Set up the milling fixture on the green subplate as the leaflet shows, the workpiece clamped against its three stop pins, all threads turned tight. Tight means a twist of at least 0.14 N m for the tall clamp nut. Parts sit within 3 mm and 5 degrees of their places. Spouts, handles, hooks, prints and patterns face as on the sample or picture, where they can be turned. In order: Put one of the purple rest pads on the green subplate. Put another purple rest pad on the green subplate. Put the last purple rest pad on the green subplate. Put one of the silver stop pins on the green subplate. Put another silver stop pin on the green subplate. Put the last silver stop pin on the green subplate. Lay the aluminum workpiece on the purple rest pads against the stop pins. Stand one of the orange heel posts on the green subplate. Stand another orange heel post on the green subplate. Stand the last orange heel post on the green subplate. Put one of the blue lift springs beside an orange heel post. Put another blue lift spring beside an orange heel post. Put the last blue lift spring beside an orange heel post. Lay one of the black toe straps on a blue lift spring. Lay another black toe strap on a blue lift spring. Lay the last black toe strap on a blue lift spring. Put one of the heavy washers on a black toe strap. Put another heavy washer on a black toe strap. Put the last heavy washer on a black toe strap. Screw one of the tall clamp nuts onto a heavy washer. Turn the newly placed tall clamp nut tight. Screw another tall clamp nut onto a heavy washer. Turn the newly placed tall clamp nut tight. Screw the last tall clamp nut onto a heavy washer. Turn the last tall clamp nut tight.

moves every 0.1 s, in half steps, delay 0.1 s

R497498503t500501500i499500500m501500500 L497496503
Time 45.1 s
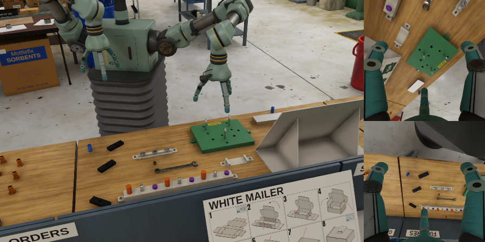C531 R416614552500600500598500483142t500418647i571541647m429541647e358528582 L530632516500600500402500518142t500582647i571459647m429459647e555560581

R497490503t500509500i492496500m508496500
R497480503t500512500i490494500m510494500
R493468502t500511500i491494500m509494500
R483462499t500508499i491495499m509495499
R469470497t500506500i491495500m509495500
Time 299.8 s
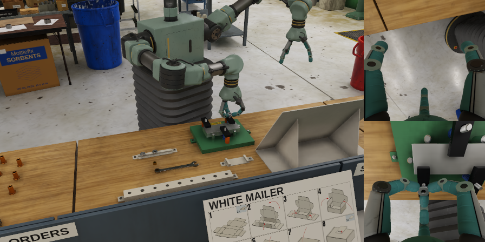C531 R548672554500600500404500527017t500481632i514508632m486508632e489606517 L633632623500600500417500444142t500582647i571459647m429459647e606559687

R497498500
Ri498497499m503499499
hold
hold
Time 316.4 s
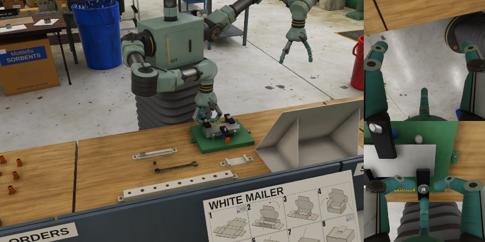C531 R522674547500600500404500527038t500473632i524513632m476513632e465607507 L633632623500600500417500444142t500582647i571459647m429459647e606559687

R493454499
R485448495
R472458484
R455474475
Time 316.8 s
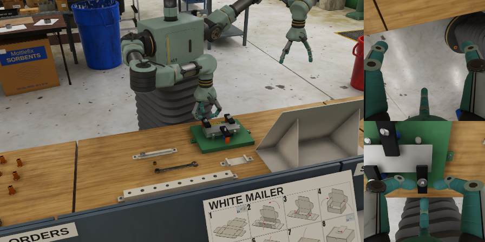C531 R521667546500600500404500527038t500473632i524514632m476513632e464603506 L633632623500600500417500444142t500582647i571459647m429459647e606559687

R437494462
R421508454
R405516442
R393520438
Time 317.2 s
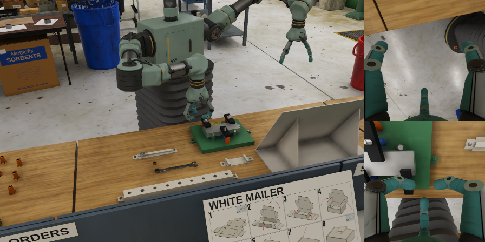C531 R511666540500600500404500527038t500473632i524514632m476513632e452601505 L633632623500600500417500444142t500582647i571459647m429459647e606559687

R387522432
R385522431
R385522431
R385522431
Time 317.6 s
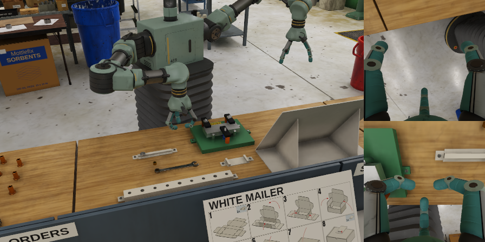C531 R492670528500600500404500527038t500473632i524514632m476513632e429602505 L633632623500600500417500444142t500582647i571459647m429459647e606559687

R384522433
R385522431
R390520435
R397518439
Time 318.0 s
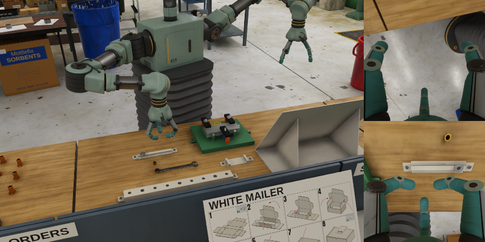C531 R473674517500600500404500527038t500473632i524514632m476513632e406603511 L633632623500600500417500444142t500582647i571459647m429459647e606559687

R417516450
R436514461
R457516474
R469520484
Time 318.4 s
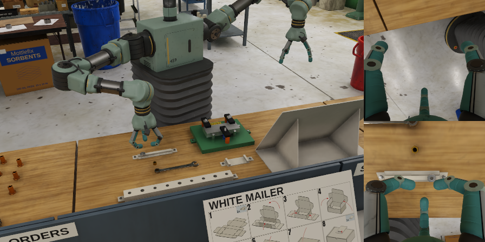C531 R460677508500600500404500527038t500473632i524514632m476513632e392604519 L632632623500600500417500444142t500582647i571459647m429459647e606559687

R481526492
R490528497
R497520500
hold
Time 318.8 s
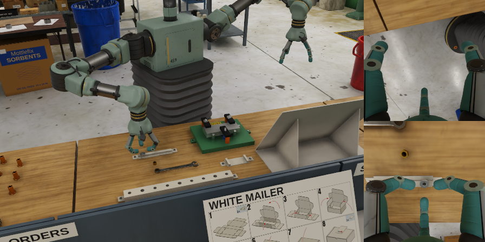C531 R457682506500600500404500527038t500473632i524514632m476513632e389606521 L633632623500600500417500444142t500582647i571459647m429459647e606559687

hold
hold
R499498502
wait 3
R500498503
hold
hold
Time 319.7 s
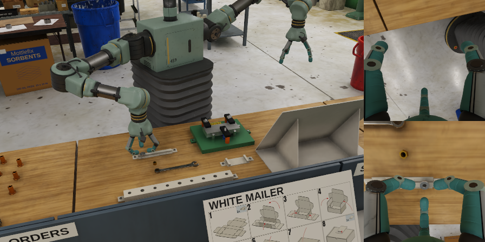C531 R457682506500600500404500527038t500473632i524514632m476513632e390606520 L633632623500600500417500444142t500582647i571459647m429459647e606559687

hold
hold
R497510500
R497522500
R497528500
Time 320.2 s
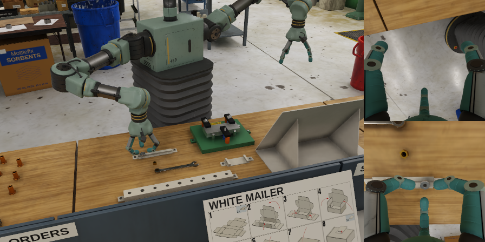C531 R457683506500600500404500527038t500473632i524514632m476513632e390606520 L633632623500600500417500444142t500582647i571459647m429459647e606559687

R497524500
R497520500
R497516500
R499510502
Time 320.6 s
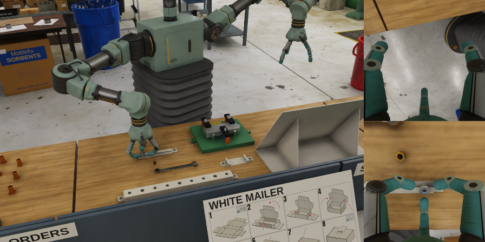C531 R457687506500600500404500527038t500473632i524514632m476513632e390608520 L633632623500600500417500444142t500582647i571459647m429459647e606559687

R499504502
hold
hold
hold
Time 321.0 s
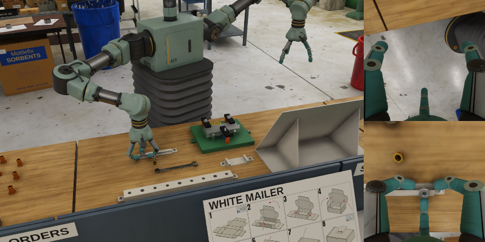C531 R457689506500600500404500527038t500473632i524514632m476513632e391609520 L633632623500600500417500444142t500582647i571459647m429459647e606559687

Rt500505500i496498500m504498500
hold
Rt500505500i496498500
Rt500503500i496498500m504498500
Rt500502500i496498500m504498500
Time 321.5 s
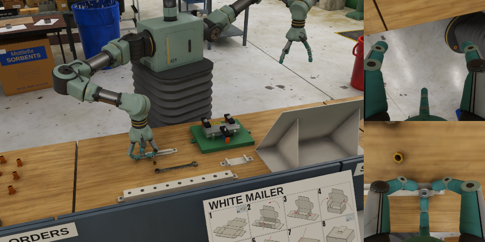C531 R457689506500600500404500527030t500478632i520512632m480512632e391609520 L633632623500600500417500444142t500582647i571459647m429459647e606559687

Rt500502500i496498500m504498500
Rt500503500i496498500m504498500
Rt500503500i496498500m504498500
Rt500504500i496497500m504498500
